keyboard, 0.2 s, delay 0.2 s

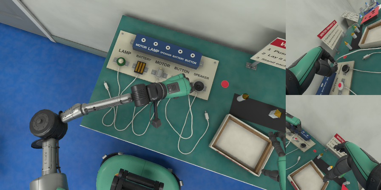R 365 700 -45, 5 94 34, 13 -34 93, 96, tips 15 -12 123, 21 106 124, 4 106 125, -13 107 122, -28 104 102. L 161 856 181, 43 88 20, -87 46 -19, 0, tips 15 -37 124, 16 -58 126, 7 -44 64, -10 -41 57, -22 -41 52. Base. Camera 994, -1 98 19, 100 1 0

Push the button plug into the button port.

L> d7 r2 w35 k10 q9 l4 thumb 0 -1 -1 index 1 2 -2 ring -1 -1 -1
